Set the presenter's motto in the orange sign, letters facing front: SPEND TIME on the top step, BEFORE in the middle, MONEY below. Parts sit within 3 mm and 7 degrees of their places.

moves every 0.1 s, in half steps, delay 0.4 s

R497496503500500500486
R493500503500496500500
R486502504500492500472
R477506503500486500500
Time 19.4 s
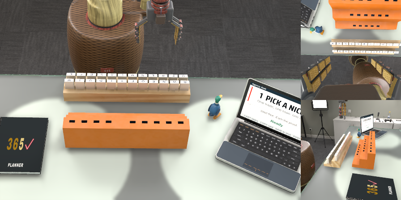C549 R519824601499600500400499493132e470726691

R470510502500478500460
R462516503500472500460
R454520505500466500460
R450520504499462498460
R448520505499460498460
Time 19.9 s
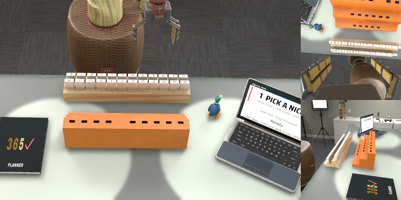C549 R516825601499600500401499485129e469726691

R448520505498462501462
R448522505499462503460
R450522504501462502467
R450522504500462500462
R450522504500462500500
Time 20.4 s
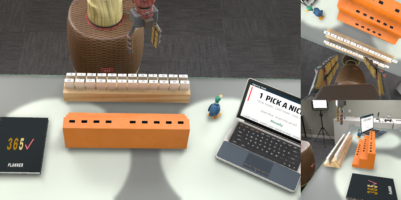C549 R503832602500600500413500450081e466726695

R450522504498460501474
R449522507498460501500
R448520505498462501500
R450520504500462500500
R450522504501460502500
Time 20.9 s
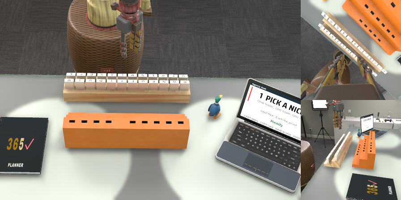C549 R491838603500600500433500426040e465726696

R450522504501460502500
R450522504498462501500
R450526504498464501500
R454530505498466501500
R460534504501470502500
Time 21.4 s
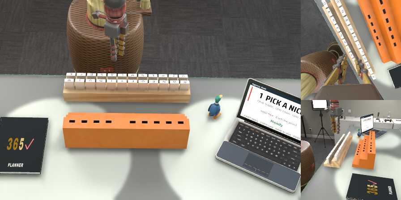C549 R477845604500600501467501405028e464726696

R469536503501476502500
R477532503498482501500
R485526505498488501500
R491518504
R494510502
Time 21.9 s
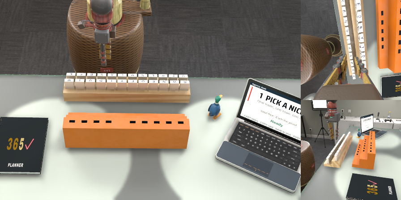C549 R466854605500600501496501400028e463727692

R498502501500500500500
hold
hold
hold
hold
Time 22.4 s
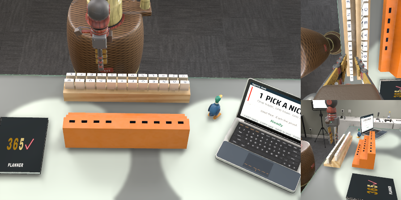C549 R464859605500600500501500400028e463728690

hold
R495494504
hold
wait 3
R499508503
R499522503
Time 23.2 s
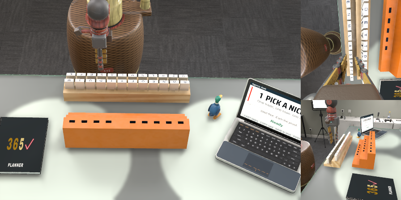C549 R464858605500600500501500400028e463728691

R497538503
R497548503
R497554503498500501500
R499552503498500501495
R499542503
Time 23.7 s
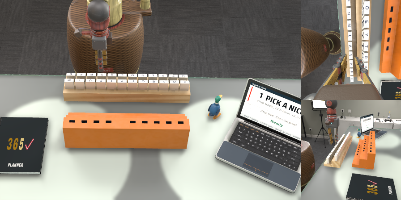C549 R464863605500600500501500400028e463729688

R497528503498500501480
R497514503
R497504503
R498500501
R498498501
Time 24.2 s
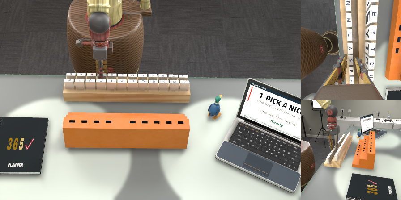C549 R464875605499600500501500400028e463731680

hold
hold
R498484501
R499466503
R499444503
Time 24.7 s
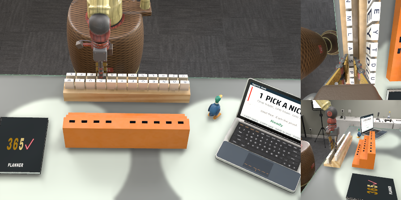C549 R464877606499600500501500400015e463732679

R502432504
R507420497
R516418487
R531426471
R543442459
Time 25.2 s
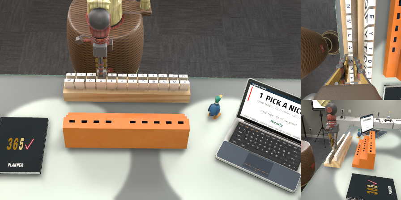C549 R464869606499600499501499400015e463730684

R557458447
R567472438
R574478435
R575480432
R577480432
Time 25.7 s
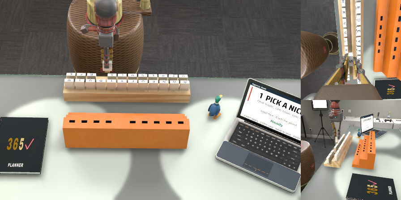C549 R472851598498600500501500400015e464728690

R577482432
R575482432
R574482430
R574480430
R576482430
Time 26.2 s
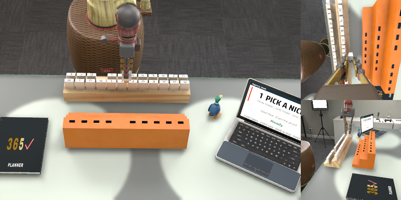C549 R494846578498600500501500400015e471731671

R576480430
R575482432
R574480430
R573482433
R569490437
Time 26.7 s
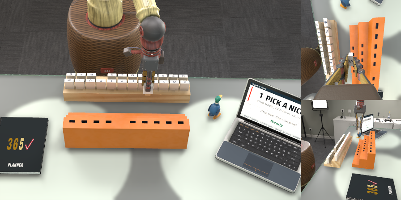C549 R515842559498600500501500400015e481739653

R562500442
R550508454499500498500
R539510465
R524514479
R512514488
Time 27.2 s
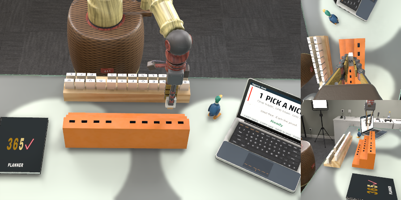C549 R533839542498600500501500400015e491749640

R503510497
R498504501
hold
hold
hold
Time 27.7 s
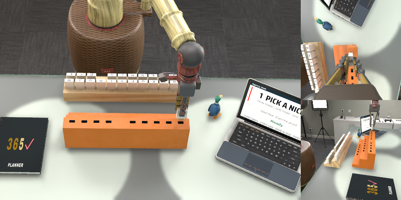C549 R541843534499600500501500400015e497758630

R496506502
R496514502499500498500
R496520502
R498516501
R497518503
R497518503
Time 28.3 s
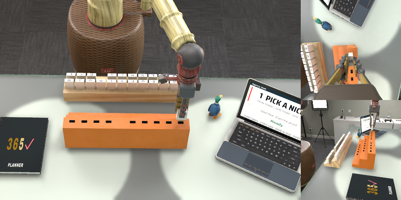C549 R541846534499600500501500400015e497759630

R496522502
R496524502
R498518501
hold
R496508502
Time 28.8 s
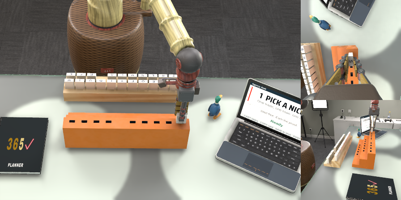C549 R541850534500600499501499400015e497760629

R496500502
R496498502
hold
hold
R497496503
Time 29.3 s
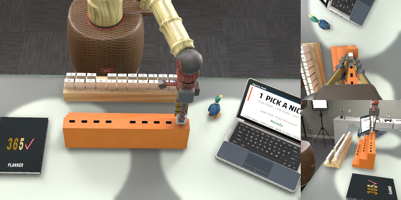C549 R541851534499600499501499400015e498761628

R497496503500500500500
hold
hold
R495496504500500500510
R495496504500500500508
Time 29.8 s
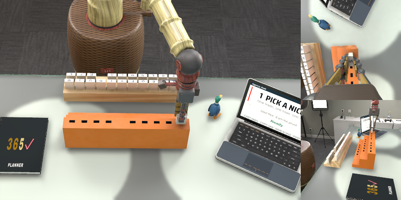C549 R541851534499600500501500400015e497760629

hold
hold
hold
hold
hold
R499496503
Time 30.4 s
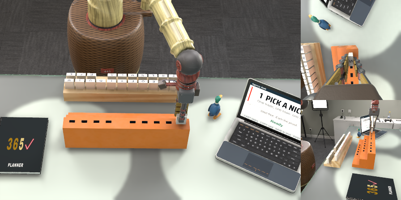C549 R541851534499600500501500400021e497760629

hold
hold
hold
hold
R496482502497500499505
R496468502
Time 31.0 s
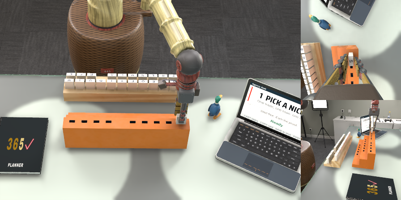C549 R541851534499600500501500400023e497760629

R492452508
R485450515
R471448524
R460452533
R446466545
R433486556
R421504565
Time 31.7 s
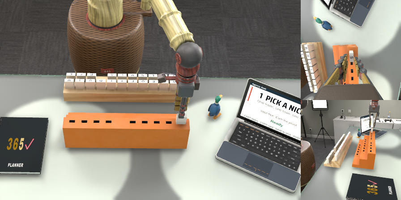C549 R540843535499600499501499400025e496757632

R416512567
R415516570
R414516568
R415516570
R415516570
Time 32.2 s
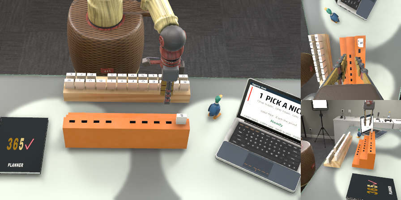C549 R525837547500600499501499400028e486744644

R415518570
R414516568
R412516569
R412516569
R415518570
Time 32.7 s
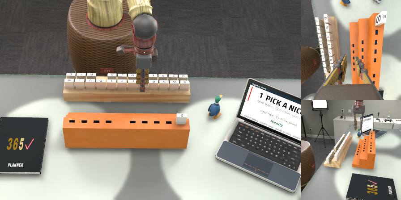C549 R503842565500600499501499400028e475735661

R415516570
R415516570
R416518567
R420524561
R428532555
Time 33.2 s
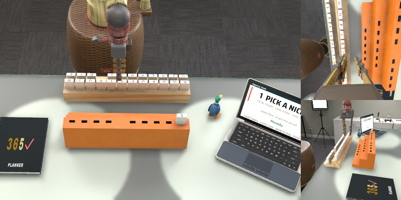C549 R479848585500600499501499400028e465729680

R443534544
R458530534
R473526523
R484522513
R492514508
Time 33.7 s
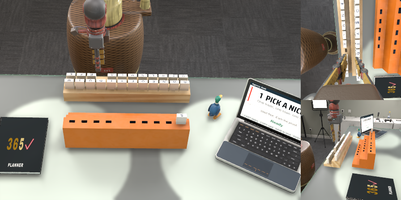C549 R461854600500600499501499400028e462728689

hold
hold
hold
R498506501
R498518501
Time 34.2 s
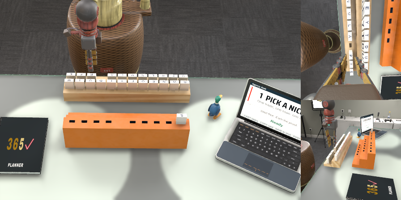C549 R454861605500600500501500400028e461729690

R498532501
R498540501
R498544501
R497542503500500500495
R498534505
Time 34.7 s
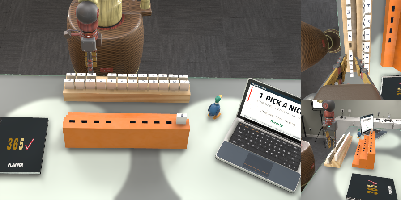C549 R454864605499600500501500400028e461729688

R499524503498500501480
R499514503
hold
hold
hold
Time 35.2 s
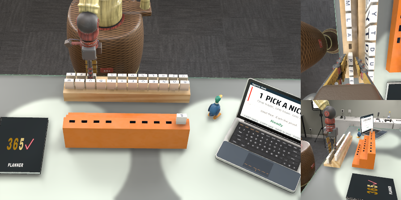C549 R454875605499600500501500400027e461732680

R499484503
R499466503
R499444503
R503432501
R512420493
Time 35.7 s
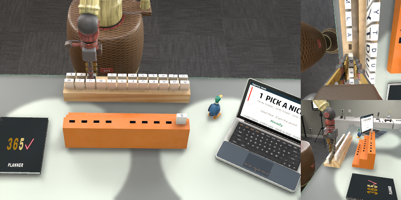C549 R454876605499600499501500400015e461732680

R521416482
R534420468
R545432459
R559444446
R569450437
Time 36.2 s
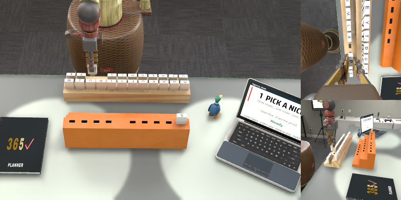C549 R456861604499600499501499400015e462729689

R572458434
R573462433
R573468433
R573474433
R575482432
